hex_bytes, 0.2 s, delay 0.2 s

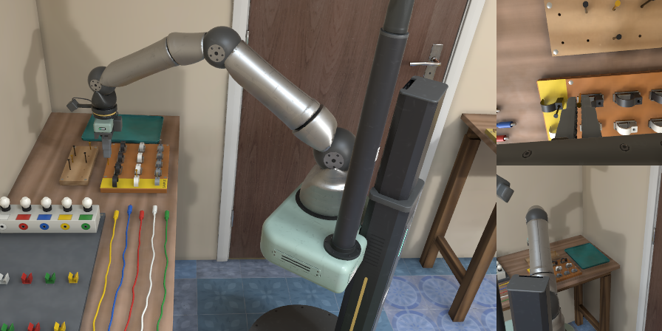R -350 774 1246, -1 100 -2, -11 2 99, 5. Base. Camera 866, 4 53 85, 100 -8 0

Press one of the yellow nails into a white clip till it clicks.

67387380582C812800FFE800800800
